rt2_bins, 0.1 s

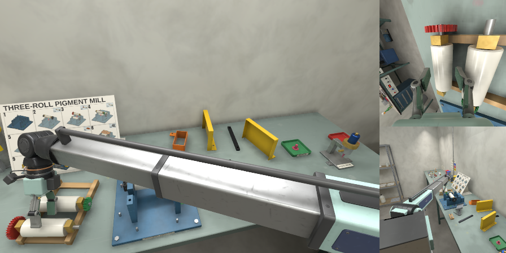R 929 -439 67, 10 47 -88, -18 -86 -48, 56. Base. Camera 577 -21 648, -18 -79 -58, -98 22 1

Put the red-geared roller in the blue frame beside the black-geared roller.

0 128 130 125 128 128 128 106 128 128 128
